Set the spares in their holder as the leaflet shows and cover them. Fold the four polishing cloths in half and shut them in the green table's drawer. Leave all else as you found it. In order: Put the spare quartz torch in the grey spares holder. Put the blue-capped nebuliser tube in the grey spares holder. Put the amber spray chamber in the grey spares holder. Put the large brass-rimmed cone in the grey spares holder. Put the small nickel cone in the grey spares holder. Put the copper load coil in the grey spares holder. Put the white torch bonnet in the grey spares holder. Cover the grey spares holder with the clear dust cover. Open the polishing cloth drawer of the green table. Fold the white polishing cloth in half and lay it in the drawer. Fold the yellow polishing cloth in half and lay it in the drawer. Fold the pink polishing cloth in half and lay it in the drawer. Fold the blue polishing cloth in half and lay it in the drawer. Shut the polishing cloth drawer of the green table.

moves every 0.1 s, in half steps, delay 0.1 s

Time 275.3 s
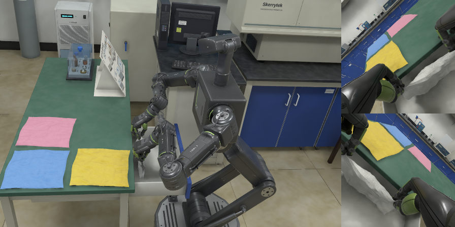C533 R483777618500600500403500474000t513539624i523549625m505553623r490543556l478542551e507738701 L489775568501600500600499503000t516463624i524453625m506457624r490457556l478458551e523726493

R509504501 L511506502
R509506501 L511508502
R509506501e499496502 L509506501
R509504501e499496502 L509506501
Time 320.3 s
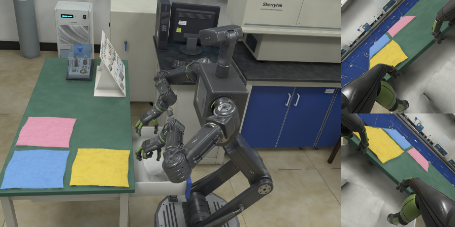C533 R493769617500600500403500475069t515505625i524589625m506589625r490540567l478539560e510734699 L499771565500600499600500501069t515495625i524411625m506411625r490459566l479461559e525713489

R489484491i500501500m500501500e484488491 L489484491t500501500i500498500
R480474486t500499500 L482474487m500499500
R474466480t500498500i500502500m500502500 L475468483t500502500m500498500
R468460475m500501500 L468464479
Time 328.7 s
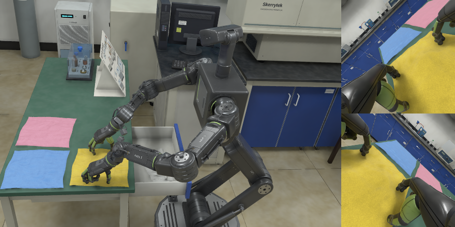C533 R441771576498600499403498475071t515503624i524586625m506591625r490540567l478539560e491729656 L445773525499600500600501501071t515498624i524414625m506409625r490459566l479461559e530705483

Ri500495500 Li500505500
R502508504i500495500 Li500505500
Ri500495500 Li500505500
Ri500495500 L503508502i500505500
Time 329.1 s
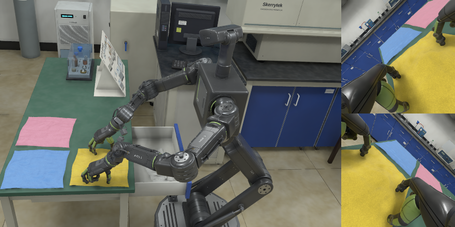C533 R441771576498600499403498475067t515503624i524579625m506590625r490540567l478539560e491729656 L445773525499600500600501501069t515499624i524420626m506409625r490459566l479461559e530705483

Ri500495500 Li500505500
Ri500495500 Li500505500
L505506503i500505500m500499500
Ri500499499 Li500506499
Rt501514501i499494499m500495500r500500498l501500499 L505508503t500492501i500504499m500503500
Rt501526499i499489498m500489499r500500497l501500497 Lt501480500i499509498m500509499r500500498l500499498
Rt502534496i499487498m500484498r500500497 Lt502469498i499511498m500515498r500500497l501500497
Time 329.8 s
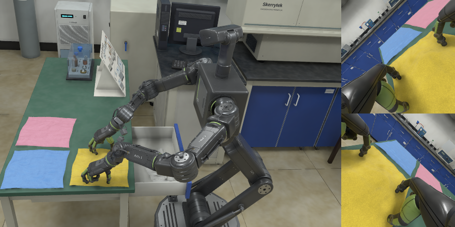C533 R441771576498600499403498475063t515504624i523574625m506589625r490540566l479539559e491729656 L445773525499600500600501501065t514498624i524425625m506410625r490459566l479461559e530705483

Rt502533495i499489498m500486498r500500497l501500497 L502506501t503467496i499512498m500515498r500500497l501499497
R494508503t503529494i499488498m500488498r500500497 Lt503468495i499511498m500511498r500500497l501499497
R495504501t502519494i499488498m500489498r500500497l500500498 Lt502475494i499512498m500512498r500500497
R499498502500500500500t499485504i502503503m500499503r500500504l500499504 L499498502500500500500t502483495i499511498m499511498r500500497l500500498
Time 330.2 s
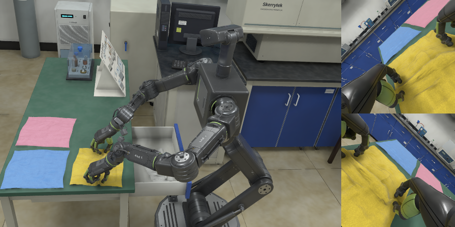C533 R441771576499600500403499475016t516536621i522561623m506573623r490540562l479540556e491729655 L446774525501600500600499501024t516472622i522438623m506426623r490459562l479460556e530705483

R505498503m500500503 Lt501488497i499510499m499510499r500500497l500500498
Ri502510502m500500502 Lt501492498i499510499m500508500l500500498
Ri501506501m500497501 Lt501490497i499511498m500507500r500499497l500499498
Rm500496501 Lt501487495i499513496m500507499
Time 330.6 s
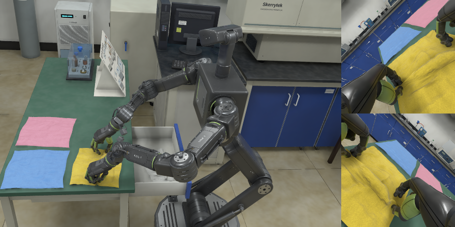C533 R441771576498600499403498475024t516527624i524564625m506568625r490540566l479539560e491729656 L445774525501600500600499501001t517459620i522446624m506440622r490459559l479460553e530705483

Rm500495500 Lt501485494i498514495m500506498l500499499
Rm500494500 Lt501484493i497515495m500506498r499499499l500499499
Rt500509499i499497499m500496498r500500499l500501499 Lt501483493
Rt501519496i498491498m499492497r500500497l500500498 Lt501481493i496515495m500506499r500499499
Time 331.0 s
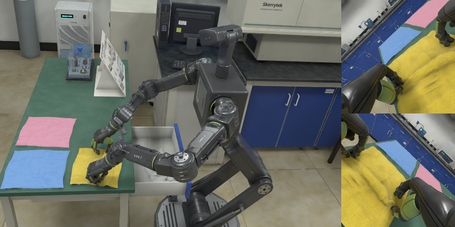C533 R441771576498600499403498475027t515523624i524566625m507565626r490540566l479539560e491728656 L445773525500600500600500501000t516460621i524449625m506445621r490458557l478458551e530705483

Rt502529491i498487496m499488495l500500497 Lt502480492i495515494m500506498r500499499
Rt503526491i499489497m499490496r500500497l501500497 Lt502479491i495516493m499507498
Rt502515494i499491497m500492497r500500497 L503502499t503478490i498518492m499507497
Rr500500497l501501497
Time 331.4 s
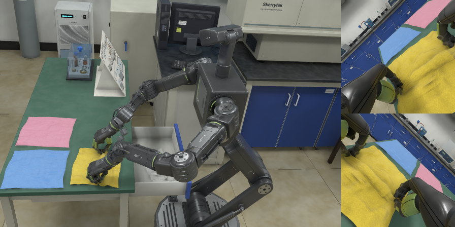C533 R441771576499600500403499475000t517544620i523556623m505555622r490540563l479539556e491729656 L445773525500600500600500501000t516460622i524450626m506447622r490457556l478458551e530705483

Rt501513495i499491497m500494498r500500497 Li494516493m500506498
Ri499490497m500493497 Lt503479491
R499498502t501509496i499494498m500496498l500500499 L502500501t503484493i497511495m500502499r500500501l500500501
R499496502t499494501i500505500m500507501r500500502l500499502 L500496500t501501499i502492501m501488502r500501502l501501504
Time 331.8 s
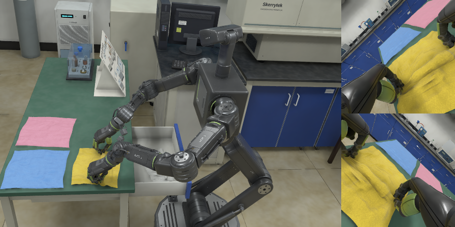C533 R441771576499600500403499475000t517544620i523556624m506555622r491540559l479540554e491729656 L445773525500600500600500501000t514460622i523451625m506449622r490457556l478458551e530705483

R497492501t498478504i500517502m500518503r500500504l501498503 L498494499t501520502i502477501m501479503r500502506l501502506
R497490501t498474505i501519502m500520503r500499504l500500505 L497490501t501526502i500471500m501475503r500502508l501502506
R497490501t499480503 L496490502t500523502i500474498m500483501r500501507
R496494502m500506500r499500502 L496494502t500510501i498488499l500501503
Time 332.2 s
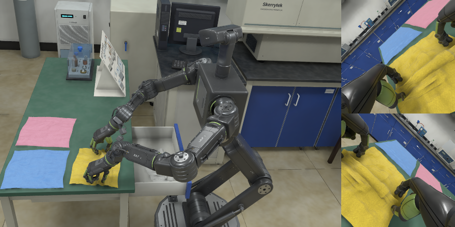C533 R440770576499600500403499475035t515522624i524573626m506573625r491539563l479539558e491728655 L445772525501600500600499501038t515480624i525427626m507426625r490460563l479460557e530705483

R496496502t500497500l500500501 L496496502t500503500m500497500
R497498501 L495496501i499501500
R497498501r500501501 Li500501500
R497498501r500501501 L497498501
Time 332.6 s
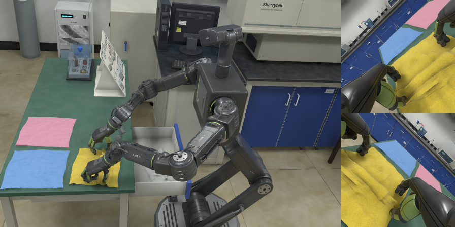C533 R439770576499600500403499475044t515517625i524576626m506576625r490539565l479539559e491728655 L443772525501600500600499501050t515485624i523420625m507421625r490460566l478461560e529704483

R497496501 L496498500
R497496501 L495498501
R497498501 L496496502
R497498501 L496496502
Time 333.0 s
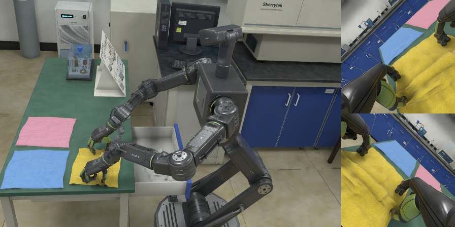C533 R438770576499600500403499475044t515517625i524576626m506576625r490540566l479539559e490727655 L442772525501600500600499501050t515485624i523420625m507421625r490460566l478461560e529705484

R499498502 L496498502
R499498502 L496498502
L497498501
L497496501
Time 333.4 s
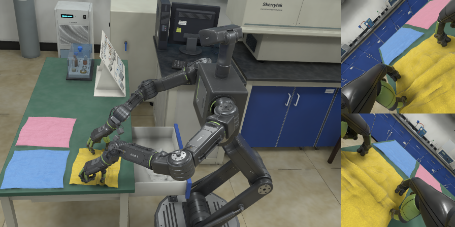C533 R437770576499600500403499475044t515517625i524576626m506576625r490540566l479539559e490727654 L441772525501600500600499501050t515485624i523420625m507421625r490460566l478461560e528705484

hold
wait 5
L504498500
hold
hold
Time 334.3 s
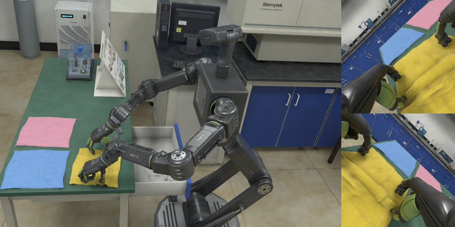C533 R437770576499600500403499475044t515517625i524576626m506576625r490540566l479539559e490727654 L441772524501600500600499501050t515485624i523420625m507421625r490460566l478461560e528705484

hold
R501494503 L501494503
R503492502i500501500 L502490504
R503488502 L505486503
R506486501t500499500m500501500 L508484502
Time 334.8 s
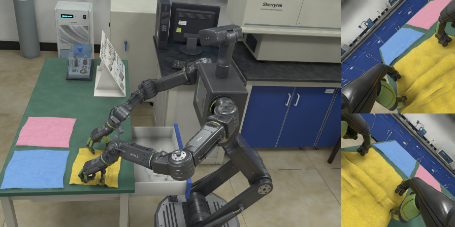C533 R438769576499600500403499475044t515517625i524576626m506576625r490540566l479539559e490727654 L441771525501600500600499501050t515485624i523420625m507421625r490460566l478461560e528704484

R509486501 L512486503
R513488501i500501500m500501500 L517488503
R514492499 L519492504
R516496496t500499500i500501500m500501500 L520498505
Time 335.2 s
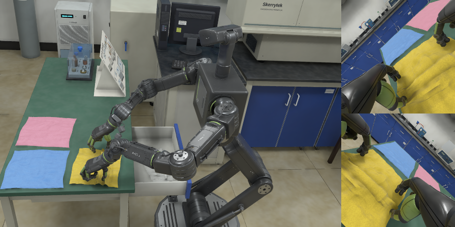C533 R439767576499600500403499475046t515516625i524577626m506577625r490540566l479539559e490727655 L443769525501600500600499501050t515485624i523420625m507421625r490460566l478461560e530703483

R518502497 L522502506
R517506498 L519504504
R512508500 L514508504
R506510501 L507510504
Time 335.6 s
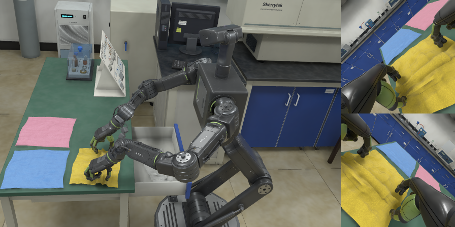C533 R443767574499600500403499475047t515516625i524578626m506578625r490540566l479539559e491728654 L447769525500600500600500501050t515485624i523420625m507421625r490460566l478461560e532704481

R502508501 L503510502
R501504503 L503506502
L502502504
L501498503
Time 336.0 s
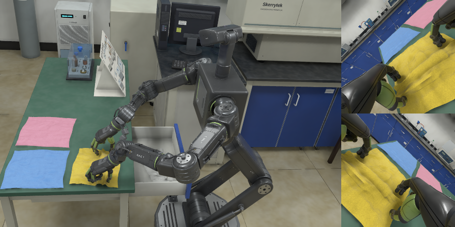C533 R443770574499600500403499475047t515516625i524578626m506578625r490540566l479539559e491729654 L448772525501600500600499501050t515485624i523420625m507421625r490460566l478461560e532705481

R502498501
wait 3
R501500503
L502500501
R502502504 L502502501
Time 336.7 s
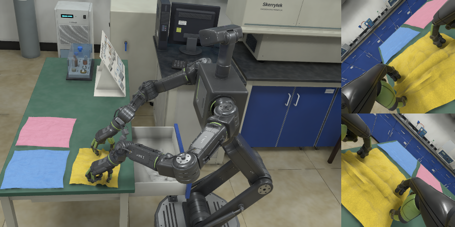C533 R443770574499600500403499475047t515516625i524578626m506578625r490540566l479539559e491729654 L448772526501600500600499501050t515485624i523420625m507421625r490460566l478461560e532705481

R503504502 L503504502
R502504501 L502504504
R502502501 L501502503
R501504503 L501502503
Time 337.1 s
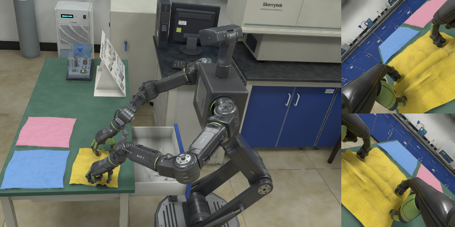C533 R443771574499600500403499475048t514515625i524578626m506578625r490540566l479539559e491729654 L448773526501600500600499501050t515486624i523420625m506421625r490460566l478461560e532705481

Rt501500500 L502504501
hold
R502504501 Lm500499501
hold
Lt500500501
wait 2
R503504502t501487500i500512500m500512500 L503504502t500513500i500488500m500485500
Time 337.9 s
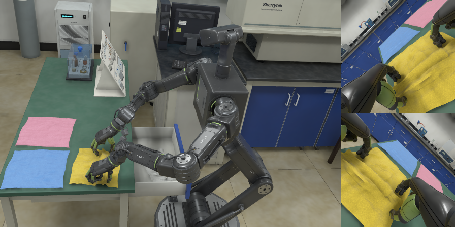C533 R443771574499600500403499475048t515515624i524578626m506578625r490540566l479539559e491729654 L448773526500600500600500501050t515486625i523421625m506421625r490460566l478461560e532706482

Rt502474499i499520500m500522500 Lt500527498i500477500m499469499
R506504501t502470498m500521500 L506504501t500532495i500481500m499466497
R510504503t502473495i500511499m500515499 L509502501t501526493i500491500m499472496
R510504503t501487496m500511499 L509502501t500507497i500497499m500482496
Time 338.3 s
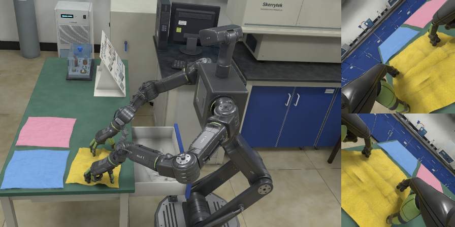C533 R443771574499600500403499475086t516494625i523596626m506594625r490540566l479539559e491729654 L448773526500600500600500501095t515509624i524400626m506398625r490460566l478461560e532706481

R507504504t499504501m501509499 L508500502t500495502m501501501
R507502504t498510503 L508500502t500492503i500498499m501512503
R507502504m501505500 L508502502t500494503m500513503
R508504502t499505501 L508502502i500497499
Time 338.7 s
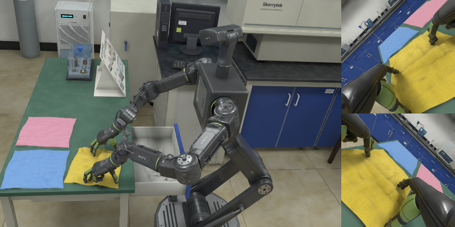C533 R445771575498600499403498475096t516488623i524600625m506603624r490540566l479539559e492730655 L450774526500600500600500501096t515513622i523398625m506388624r490460566l478461560e533706481

R508504502t499504501m500501501 L511502502m500506501
R510504503t499504501m500499501 L511504502i501497499m500506501
R510504503t500504501m501497501 L511504502i501497499m500506501
R510504503m501495501 L511504502m500506501
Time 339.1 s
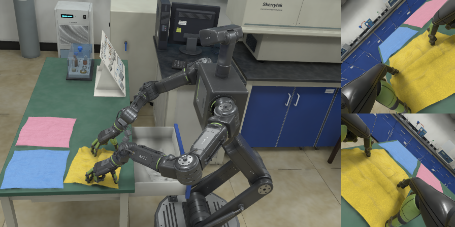C533 R446771575498600500403498475096t515493624i524600625m506607625r490540566l479539559e492731655 L451774526500600500600500501096t515509624i523397625m506393624r490460566l478461560e534706480

R510504503m501494501 L511504502i500498499m501506501
R510506503m500493500 L512504503i499500500m501507501
R511506504m500493500 L512504503
R511506504t501498500m500494501 L512504503t500503499i500499500
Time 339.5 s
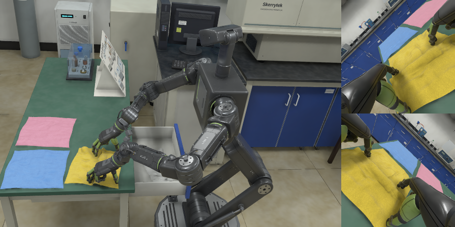C533 R447771575498600499403498475091t514496625i524600625m507604625r490540566l479539559e492731656 L452773526500600500600500501096t515508624i524398625m507395625r490460566l478461560e535706480

R510506503m500496501 L512504503m500505502
Rt502495499 L511504502t501504499
Rt502495499 L509504501
R507504504t502494498 L508504502t501500500m499507501
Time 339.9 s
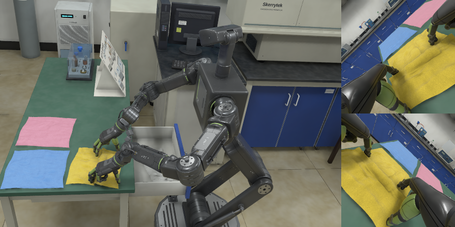C533 R448771575498600499403498475088t514497625i524600625m506601625r490540566l479539559e492731656 L453773526500600500600500501096t515511623i523397625m507395625r490460566l478461560e536706479

Rt502494498 Lt500498501
R505506503t501495499
Lt499499500m500508501
hold
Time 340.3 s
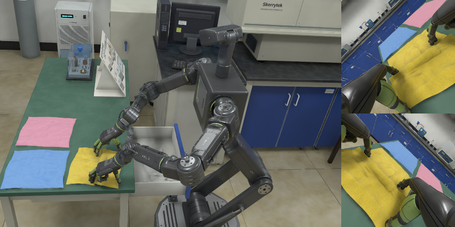C533 R448771575498600499403498475094t516492624i524600625m507601625r490540566l479539559e492731656 L454773526499600500600501501096t516511624i523397625m506395625r490460566l478461560e536706479

hold
Lm500508501
Rt500500499
R505502503t500501500m499496500
R505500503 L504500500
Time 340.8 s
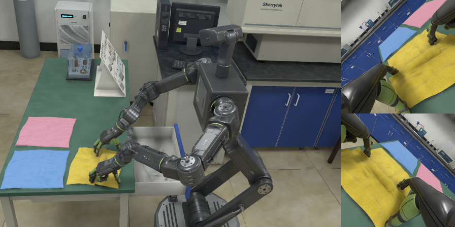C533 R448771575498600499403498475094t516491624i524600625m507601625r490540566l479539559e492731656 L454773526499600500600501501096t515510623i523397625m506396625r490460566l478461560e536706479

R503496502 L504496500
R502490504t500501500 L506492501m500507500
R503484502 L503488502
R502482501t499502500i500499500m501501500 L502484501m500501500
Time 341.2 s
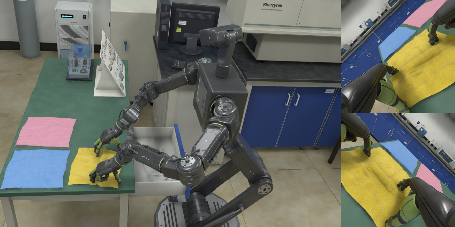C533 R449770575499600500403499475091t516492624i524600625m506597625r490540566l479539559e492731656 L454773526500600500600500501096t515510623i523397625m506401626r490460566l478461560e536706479

R503482502m501502500 L502484501m500495500
R505482503t500506500i500494500m500497500 L503484502t500495501i500504500m500498500
R508486502500502500500t500508501i500496501 L503484502t500492503i500503501m500505500l500500499
R512488500t500505500i500495500m500496500 L506486501500502500500t500496501i500503500m500504500l501500500
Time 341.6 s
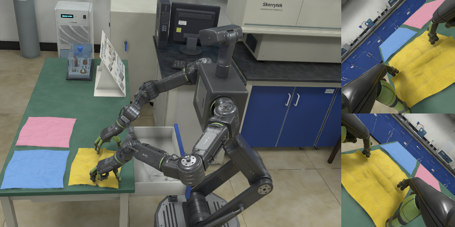C533 R449767575499600500403499475087t515496624i524598625m506598625r490540566l479539559e492730656 L455770526501600500600499501094t515508624i523398626m506400626r490460566l478461560e537704479

R514490499501504498500t500505500i500495500m500495500 L507488500500504500500t500498500i500504500m500504500
R514492499t500504500i500496500m500495500 L508490498500504500500t500493499i500509499m500504499
R515494497t500505500i500495500m500495500 L507492495500504500500t500492499i500509499
R517496498500502500500t500505500m500495500 L507494495498506499500t500491499i500507500m500509500
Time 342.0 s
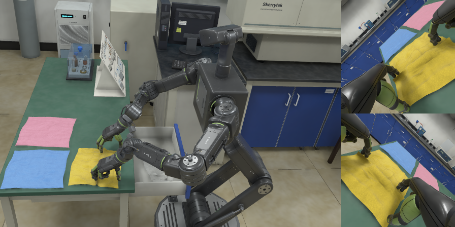C533 R452765575500600500403500477073t515503624i524591626m506591625r490540566l479539559e492730655 L456768526501600500600499499080t515501625i523405626m506406625r490460566l479461559e538703478

R518498501t500504500i500496500m500495500 L509494496t500492499i500505500m500505500
R516498500t500504500i500496500m500495500 L512496495500502500500t500491500i500511500m500510500
R517500498t500504500i500495500m500495500 L514500496t500496500i500503500m500502500
R517500498t500509500i500490500m500490500 L513504498t500489500i500506500m500506500r500500498l500500498
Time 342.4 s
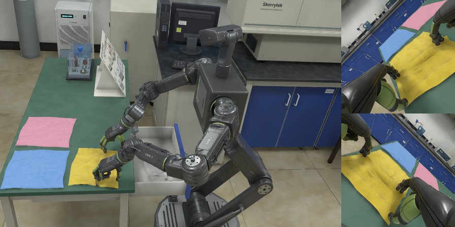C533 R455765574500600500402500478063t515508624i524587626m506586625r490540566l479539559e492731655 L457767524501600500600499497063t515491624i523414625m506413625r490460566l479461559e540703476

R514504499t500510500i500490500m500495500 L508506498t500496500i500505500m500505500r500500501l500499500
R512506500t500504500i500495500m500495500 L505508499t500497500r500500501l500500501
R509508501t500503500i500497500m500497500 L503510502t500498500i500505500m500505500r500500501l500500501
R505510503t500503499i500497499 L503510502t500499500i500501500m500501500
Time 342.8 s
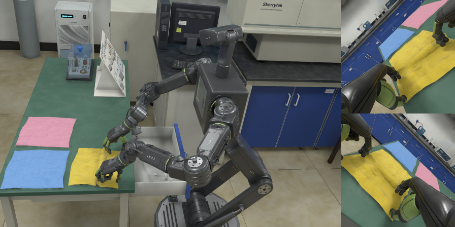C533 R458766574500600500402500478044t515517625i524576626m506577625r490540566l479539559e493732654 L459769523501600500600499496046t515483624i523423625m506421625r490460566l479461559e542703476

R503512502t500513498i499492499m500494499r500501498l500500498 L502510501t501488498i500506499m500505499r500500498l500500498
R501512503t500503500i500498500m500498500r500501500l501500500 L502508501t500499500i500501500m500502500r500500499l501500500
R502508501t500497500i500503500m500501500r500500501l500500501 L501504503t500492499i500505499m500505499r500500499l500500499
R501504503500502500500t500494501l500500501 L501502503t499505501i500498501m500500501r500500501l500500501
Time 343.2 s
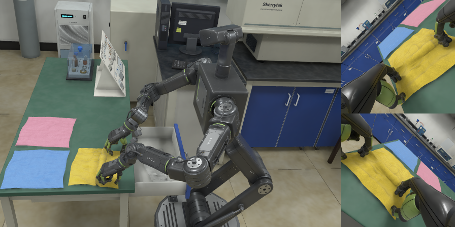C533 R458769574500600500402500478030t515525623i523570625m506572625r490541565l479539558e494733655 L459772523501600500600499496035t516476623i523427625m506426625r490460565l479461559e542704476

hold
Lt500505501
L502498504
hold
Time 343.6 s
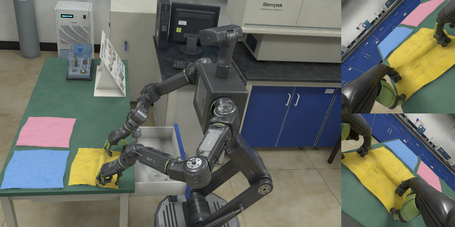C533 R458770574500600500402500479040t515519624i523575625m506574625r490540566l479539560e494734654 L459772523501600500600499496039t515480624i523426626m506426626r490460566l479461559e541704476

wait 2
R502498501 L502498501
R502502501 L502500501
R502504501 L502502501
R501504503 L501504503
R502504504 L501504503
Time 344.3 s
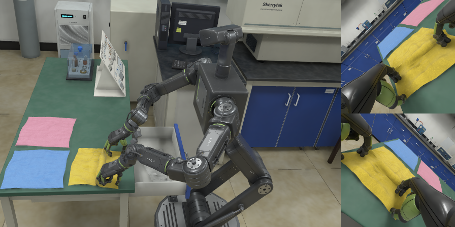C533 R458771573500600500402500479040t515519624i523575625m506574625r490540566l479539560e494734654 L459773523501600500600499496040t515481625i523426626m506426626r490460566l479461559e541705476

R502504504 L503504502
R502504501 Li501499500
R502506501
Lm501499500
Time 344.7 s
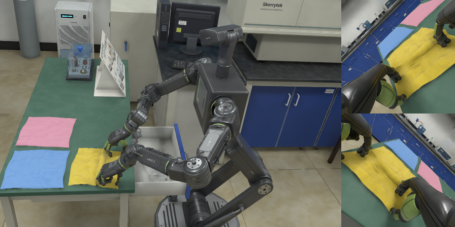C533 R458771573499600500402499479040t515519624i523575625m506574625r490540566l479539560e494734654 L459773523501600500600499496040t515481625i523426626m506426625r490460566l479461559e541705476

hold
Li501500500
R502504504m501501501 Li501500499
hold
Lm500499500
Rt499500500 Li499500500
hold
L502504501
R502504501t499505500i500497501m500496501 Lt500495500i500503501m500504501
Rm500495500 L501504503
R499504502i500496500m500495500 L499504502t500494500i500504500m500505500
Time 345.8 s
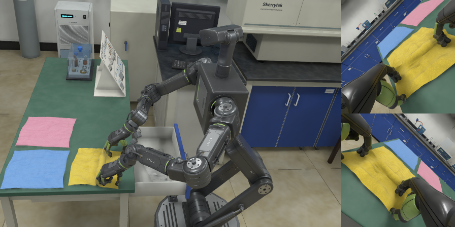C533 R458771574499600500402499479040t515519624i523574625m507574625r490540566l479539560e494734654 L459773523501600500600499496039t515481625i524426625m507426625r490460566l479461559e541705476

R499504502t500505500i500494500m500494500 L497504501t500495500i500506500m500506500
R496504502m500495500 L497504501t500494500i500506500m500506500
R495504501t500506500i500494500m500495500 L496504500t500498500i500505500m500506500
R495504501t500506500i500493500m500495500 L496504500t500498499i500506499m500506499
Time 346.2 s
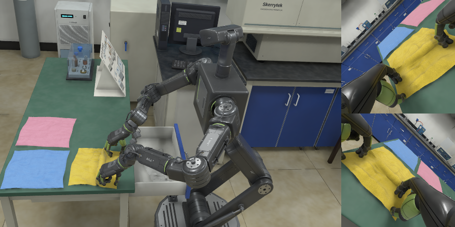C533 R457771573499600500402499479030t515523625i524570626m507567625r490540566l479539560e494734654 L458773523501600500600499496031t515478625i524433626m506431626r490460566l479461559e541705477

R495504501t500507500i500493500m500495500 L494504499i500506500m500506500
R495506501t500508499i500492499m500495500 L494502499m500506500
R496506502t500508499i500492499m500495500 L494502499t500496499i500504500m500505500
R496504502t500504499i500492499m500495500 L496502500i500505500m500506500
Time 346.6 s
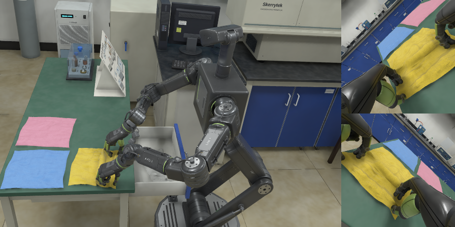C533 R456771573499600500402499479021t515526625i524564626m507561625r490540566l479539560e494733654 L457773523501600500600499496024t515478625i524440625m507438626r490460566l479461559e540705477

R494504503i500494500m500494500 L496502500i500505500m500505500
R491502504500500500500i500495500m500494500 L496504500i500505500m500506500
R491502504t501505499i500495500m500494500 L497504498i500505500m500506500
R494502503i500494500m500494500 L497504498i500504500m500505500
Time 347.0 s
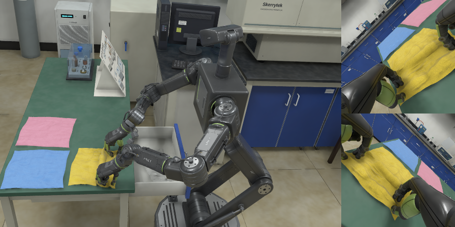C533 R455771573500600500402500479014t514526625i524556626m507555626r490540566l479539560e494733653 L455773523501600500600499496017t515477624i524445625m507444625r490460566l479461559e539705478

Ri500495500m500495500 Li500505499m499506500
R498504503t500503500i500499500m500499500 L501504498i500504499m499506500
Rt501514497i498495498m499494497r500500498l500500499 Lt501491499i499502499m499503498
Rt502524492i497491496m498490494r500500497l501500497 L504504498t502480496i498506498m499507495r500500498l500500498
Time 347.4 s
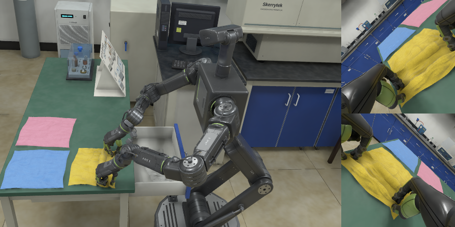C533 R453771573500600500402500479003t515530624i524548625m507548625r490540566l479539560e494733653 L454773523501600500600499496011t515478624i524452625m506450626r490460566l479461559e538705478

Rt503531488i496489495m498487493r500500497 Lt503472492i496510496m499511493r500500497l501500497
R500502504r500500497l501501497 Lt502475491i496512495m499511494r500500497
Rt503530488m497488493r500500497 Lt502477491i496513494r500500497l501499497
Rr500500497l500500498 Lm499509496r500500497
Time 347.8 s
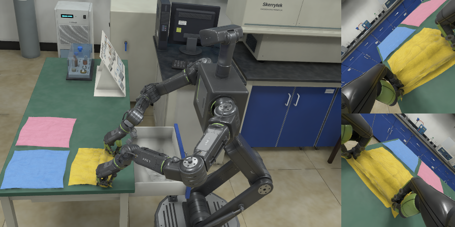C533 R454771573500600500402500479000t515533624i524544623m506545624r490540563l479539556e494733653 L454773523501600500600499496000t516466623i522453624m505457622r490460563l479461557e538706478

Rt503530488r500500497l500500498 Lt501476491m499508496r500500497l500500498
Rl500500498 L502502501t501475490r500500497l500500498
Rr500501497l500501498 Li494511494l500500498
Rt503530487l500501498 Lr500499497l500499498
